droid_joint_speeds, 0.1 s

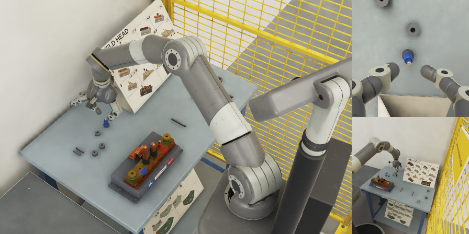R joints 32 56 23 74 -39 59 -20, 717 -217 78, 7 0 -100, 100 -2 7, 30, tips 0 -28 176, 30 124 157, 0 25 178, -30 122 159. Torso joints 831. Camera -69 748 1446, 29 -59 -75, -89 -45 0

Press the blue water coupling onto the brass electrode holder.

[-0.01, 0.08, -0.02, 0.01, 0.01, -0.11, 0.05, 0.80, 0.000, 0.000, 0.000, 0.000, 0.000, 0.000, 0.000, 0.000, 0.000, 0.000, 0.000, 0.000, 0.000]
